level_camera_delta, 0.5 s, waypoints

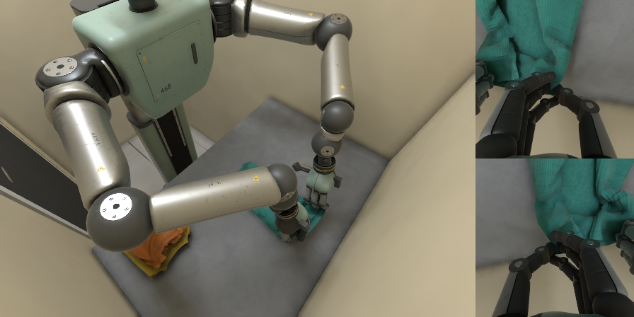R 165 694 207, 32 94 -10, 67 -15 73, 0, tips 0 -8 145, 23 3 144, 0 10 149, -23 -6 143. L 255 692 305, 12 95 -29, 68 14 72, 0, tips 0 5 144, 23 -7 144, 0 -12 149, -23 4 144. Base. Camera 785, -1 82 57, 100 2 0

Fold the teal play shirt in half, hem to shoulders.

R500457500501500500500t500515493i500500500m500485494r500499500 L500458500t500488494i500500500m500515495 B500500500
